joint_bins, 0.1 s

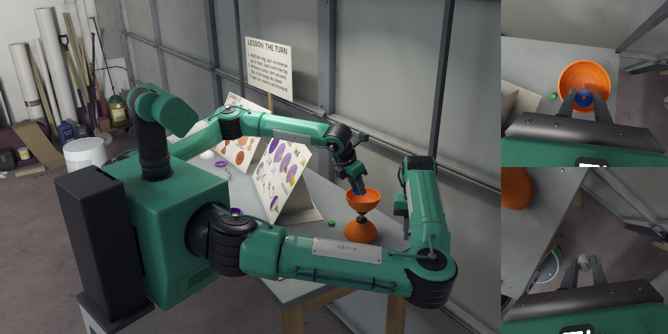R joints 80 61 -72 96 -94 101 6, 596 -406 134, -1 -1 -100, 48 -88 1, 24. L joints 101 -4 -95 71 -97 75 58, 660 -179 183, 37 -14 -92, -34 -94 0, 33. Torso joints 600. Base. Camera -428 -896 871, 60 68 -42, 73 -68 -7

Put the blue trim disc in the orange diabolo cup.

128 128 128 128 128 128 128 35 125 126 126 124 126 125 125 55 128 128 128 128
